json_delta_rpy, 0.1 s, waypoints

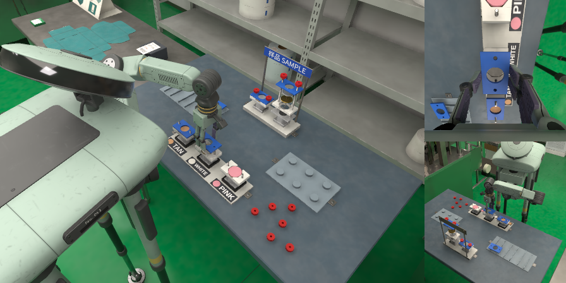R 478 -87 118, 0 1 -100, -98 21 0, 53. Base. Camera -110 -538 899, 55 40 -73, 59 -81 0

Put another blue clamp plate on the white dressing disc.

{"arm": {"position": {"x": -1.5, "y": -2.3, "z": -5.7}, "rotation": {"roll": -0.6, "pitch": 0.1, "yaw": 0.0}, "grip": 0.38}, "base": {"forward": 0.0, "left": 0.2, "turn_left": 0.0}}
